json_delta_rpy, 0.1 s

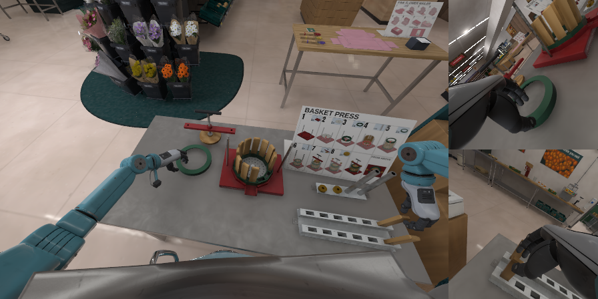R 228 -603 145, -9 -24 -97, -97 22 4, 23, tips 15 28 125, 24 66 126, 6 65 126. L 519 176 53, 17 -16 -97, -72 66 -23, 36, tips 15 -22 124, 24 -72 125, 7 -72 125. Base. Head -3 53. Camera 112 -4 697, 60 -3 -80, -5 -100 0

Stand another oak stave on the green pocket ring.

{"right": {"position": {"x": -0.1, "y": -0.1, "z": -4.7}, "grip": 0.23}}
